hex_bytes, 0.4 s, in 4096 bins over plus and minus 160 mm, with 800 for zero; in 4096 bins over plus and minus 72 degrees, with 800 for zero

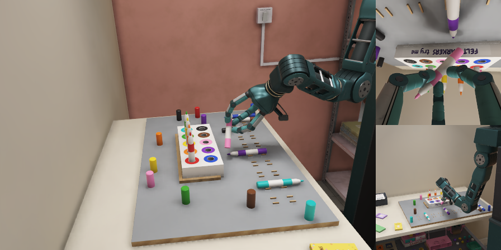R 118 377 837, -73 67 12, -43 -31 -85, 20, tips 0 -15 151, 21 12 153, -14 8 154. Camera 498, -2 41 91, 100 6 0

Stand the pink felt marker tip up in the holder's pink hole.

5C698F8A78D57714ABF6F800800800800800800800800800
